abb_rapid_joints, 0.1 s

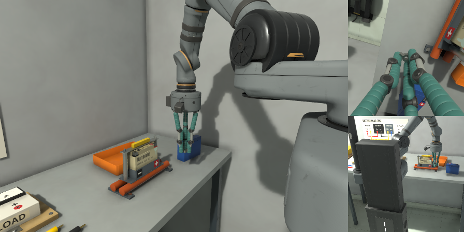R joints 10 27 43 112 -8 30 -15, 492 -240 900, -1 1 -100, 50 87 0, 15. Torso joints 826. Base. Camera 149 358 1167, 54 -82 -21, -84 -55 1
MoveAbsJ [10.1,27.2,42.8,111.6,-7.6,30.4,-15.3], vmax, fine, tool0;
g_MoveTo 15.2;
Set_torso [825.7];
Set_base [0.0,0.0,0.0];

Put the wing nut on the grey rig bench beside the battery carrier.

MoveAbsJ [9.3,28.3,51.3,110.5,-5.9,21.4,-12.6], vmax, fine, tool0;
g_MoveTo 0.3;
